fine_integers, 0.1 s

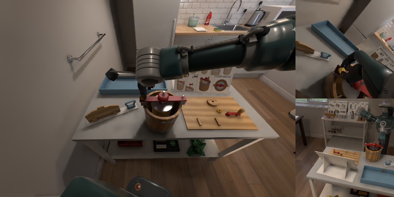R 425 153 223, 0 0 -100, 90 43 0, 9, tips 12 35 122, 23 58 124, 6 60 124, -10 41 57, -21 41 51. Base. Camera 127 26 542, 64 23 -73, 34 -94 0
42472,15343,22337,16780,26545,-24,913,1176,3481,12237,2333,5758,12396,566,6029,12443,-962,4075,5687,-2137,4069,5142,0,0,0

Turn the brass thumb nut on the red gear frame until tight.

42375,15230,22012,18072,25763,-138,0,1576,4081,12037,2233,5558,12296,566,5629,12243,-1062,4275,5587,-2137,4169,5142,1,0,-6
